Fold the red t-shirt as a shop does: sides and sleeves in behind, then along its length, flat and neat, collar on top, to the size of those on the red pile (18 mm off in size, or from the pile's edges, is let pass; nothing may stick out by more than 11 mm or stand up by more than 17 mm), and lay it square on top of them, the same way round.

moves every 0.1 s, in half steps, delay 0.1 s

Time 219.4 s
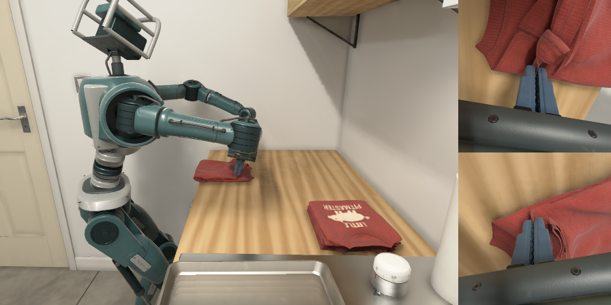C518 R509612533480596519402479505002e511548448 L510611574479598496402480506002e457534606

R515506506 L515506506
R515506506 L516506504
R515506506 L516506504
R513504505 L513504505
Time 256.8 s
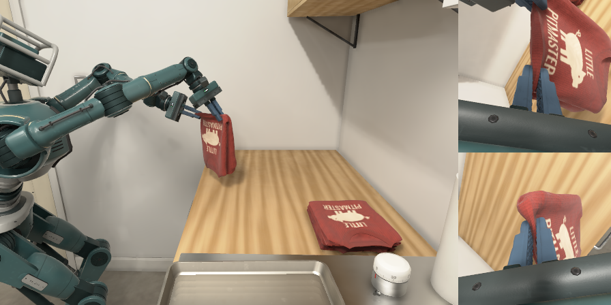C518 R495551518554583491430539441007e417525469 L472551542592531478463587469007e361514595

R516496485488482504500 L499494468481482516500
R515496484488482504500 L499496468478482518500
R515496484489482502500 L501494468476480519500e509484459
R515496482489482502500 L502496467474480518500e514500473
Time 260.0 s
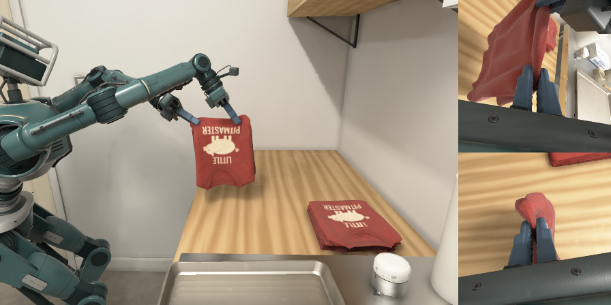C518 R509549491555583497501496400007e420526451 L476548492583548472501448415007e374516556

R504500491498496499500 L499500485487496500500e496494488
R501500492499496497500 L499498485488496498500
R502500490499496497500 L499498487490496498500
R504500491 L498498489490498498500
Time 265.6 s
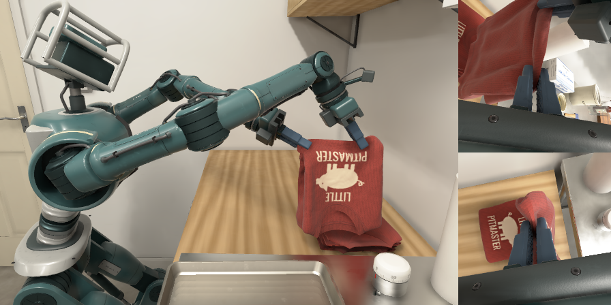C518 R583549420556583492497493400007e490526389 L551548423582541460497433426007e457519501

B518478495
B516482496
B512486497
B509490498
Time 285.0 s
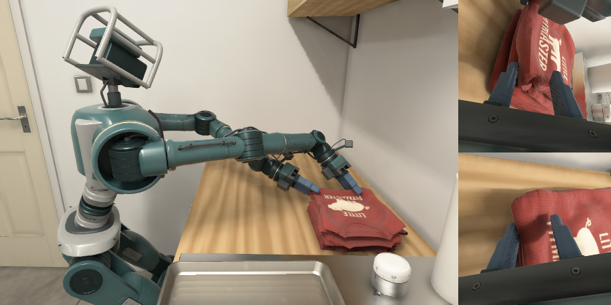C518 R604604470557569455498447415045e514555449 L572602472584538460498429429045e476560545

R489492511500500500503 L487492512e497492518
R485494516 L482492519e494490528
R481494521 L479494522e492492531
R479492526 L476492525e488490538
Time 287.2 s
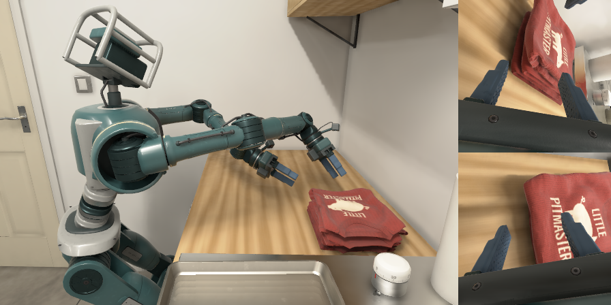C518 R593592480552574458498451413066e513546448 L555596482583541462498435424065e471551562

R486468486507504509500 L475500493512502502500e500470494
R485466484509506510506 L474500495512502502506e502468490
R484462479509506510500 L475500493512502502500
R482464478511506511506 L474502490512502502506
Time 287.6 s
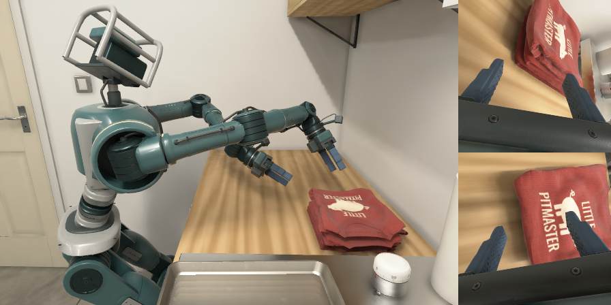C518 R590585477545580461497457410077e514541443 L550596481582545465498441419077e471545561

R481462478512504513500 L476500491515502501500
R479462475514504514505 L475502488516504502505
R477460470515504516500 L476502489516506502500
R475462463516504519506 L477502487516506502505e501470479
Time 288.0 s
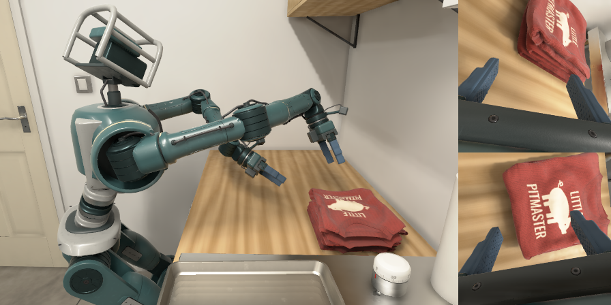C518 R585577472537587468498466406088e515535435 L544596479581550468496450413088e471540559

R473462458518504520500 L477502487516506502500e500466477
R473464453518504520504 L478502485516506502505
R472464449516504519500 L480502486516506502500
R471466446516504519504 L480502486516506502504
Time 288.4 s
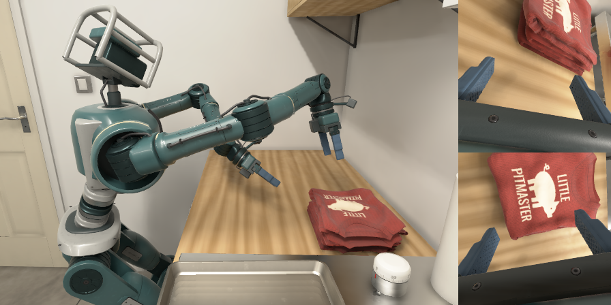C518 R579569463523595479499479402098e515532424 L539596476579554470492461408098e471534554

R471468446514504518500 L482502487515506501500
R473470447515504516504 L484504485513506500504
R476472450513504516500 L487502489513506500500
R477476453512502513500 L487502489513504500500
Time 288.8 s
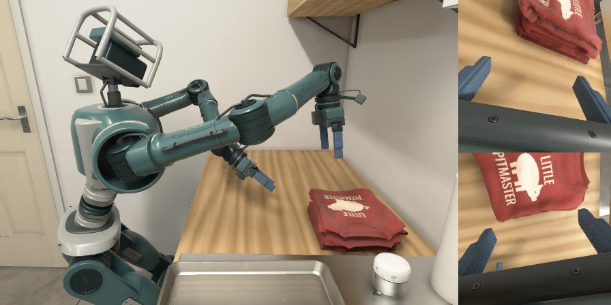C518 R573562452511599491498491400106e513530411 L536597473577558473488471405106e471530550

R479480458508502512500 L489502489511504500500e500484478
R483480461509502510504 L491502490508504501504e499486480
R484484468507502509500e489490472 L492502493506502500500e499490485
R488488476506502507500e489486479 L494502493504502500500e500494489
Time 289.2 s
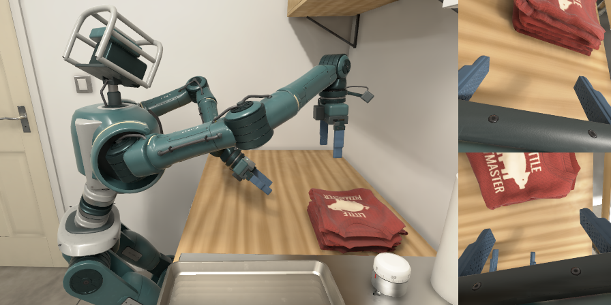C518 R569558443503600498497498400110e511530403 L533597471576560475486478404110e471527546

R492494486e493490489
hold
hold
hold
R503502499500504500500
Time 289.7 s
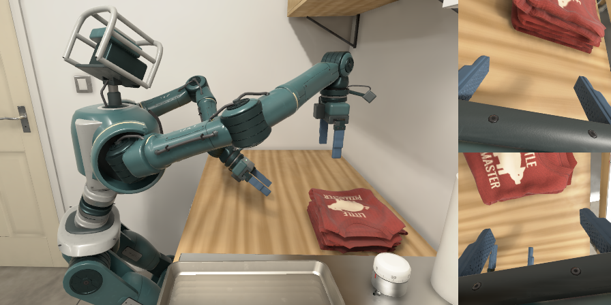C518 R567557441501600500497500400110e509528400 L533597470576560475485479403110e471526544

R505506498500508500500
R508510497500514500500 L500500500
R508510497500516500500
R508512495499520502500
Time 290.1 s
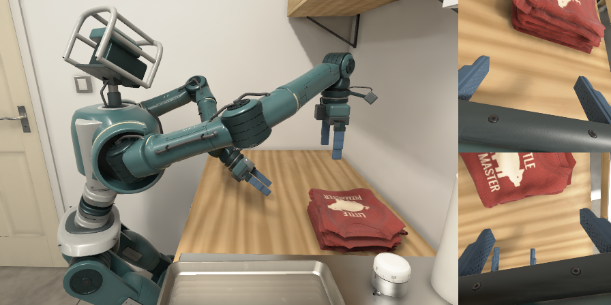C518 R568558440501600500491500400110e509528400 L533597470576560475485479403110e471526544

R510514495499522502500
R512518496500524500500
R512518496500526500500
R513520494500528500500
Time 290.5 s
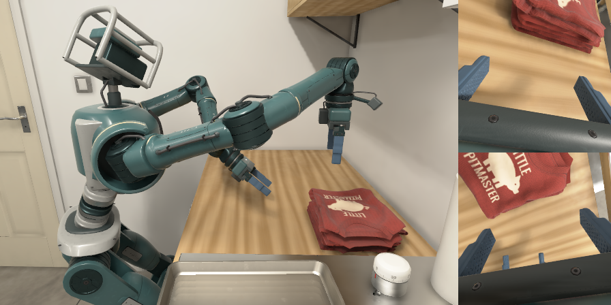C518 R570561439500600500475500403110e510529401 L533597470576560475485479403110e471526544

R513522494500530500500
R515524493500532500500
R515526493502534501500
R515526493502536501500
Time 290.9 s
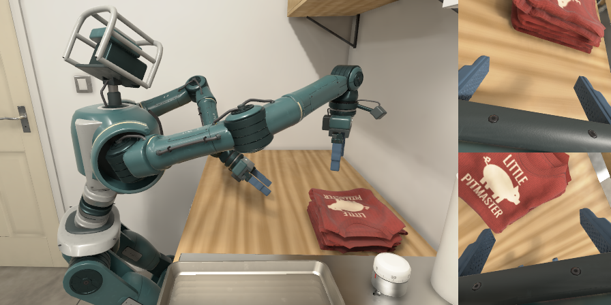C518 R573565438500600499454499411110e511531401 L533597470576560475485479403110e471526544

R515528493500538500500
R517530494500538500500
R517530494500538500500
R515532493500538500500
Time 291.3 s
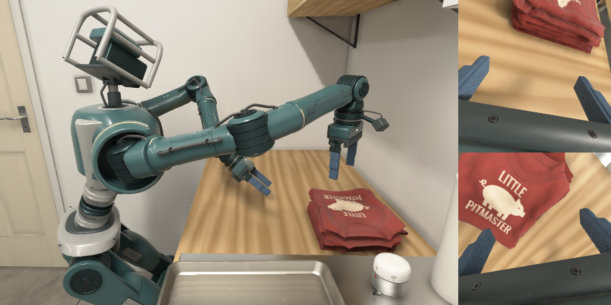C518 R577571436500600500432500427110e512534402 L533597470576560475485479403110e471526544

R515532493500536500500
R517532494500536500500
R515532495500534500500
R515532495500532500500
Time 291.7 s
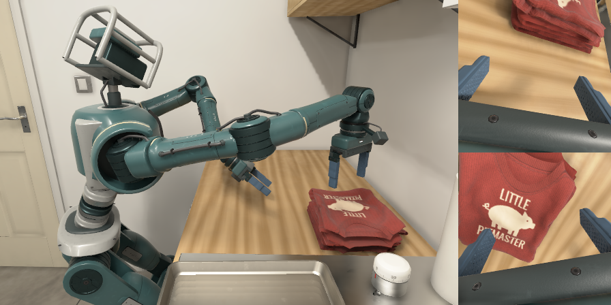C518 R580578435500600500414500448110e513537404 L533597470576560475485479403110e471526544

R513532494502532501500
R515532495502532501500
R512530496500528500500
R511528498500526500500
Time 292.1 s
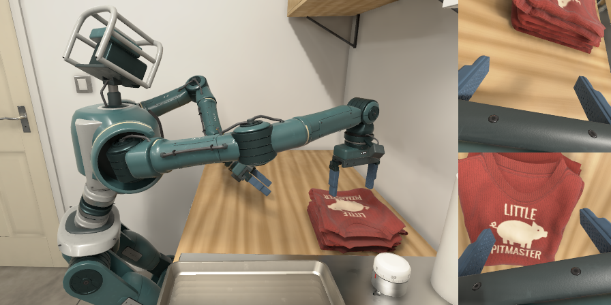C518 R583585434499600501405500470110e514540405 L533597470576560475485479403110e471526544

R511526498500526500500
R510526495500524500500
R508524497500520500500
R508520497500518500500
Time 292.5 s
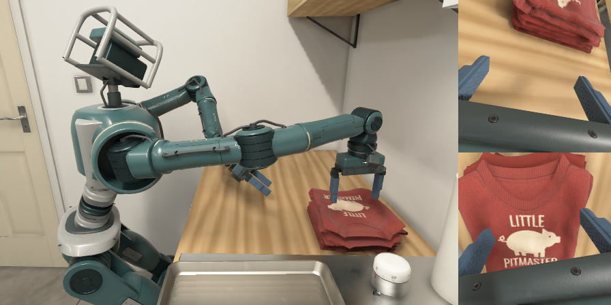C518 R585591433499600500401499489110e515543407 L533597470576560475485479403110e471526544

R507518498500516500500
R504514500500512500500
R503512499500510500500
R503506499
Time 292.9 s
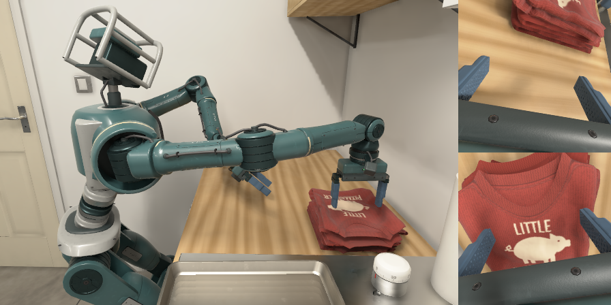C518 R587595432499600500400499500110e516545408 L533597470576560475485479403110e471526544

hold
hold
hold
R502506501
R503510499
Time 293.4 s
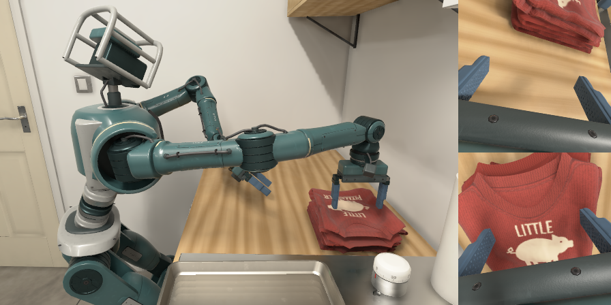C518 R587596432499600500400499503110e516545408 L533597470576560475485479403110e471526544

R504516500
R506518500501502498500
R506516500
R504512500
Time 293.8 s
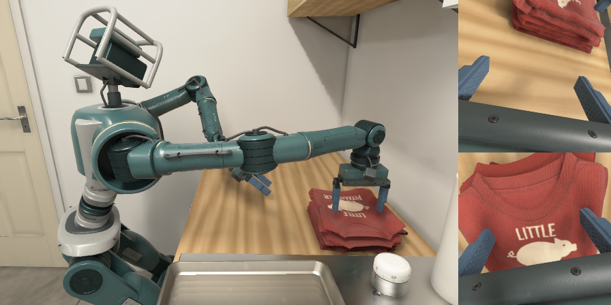C518 R588599432500600500400500503110e516547409 L533597470576560475485479403110e471526544

hold
hold
R500500500
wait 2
R500502500
R500504500
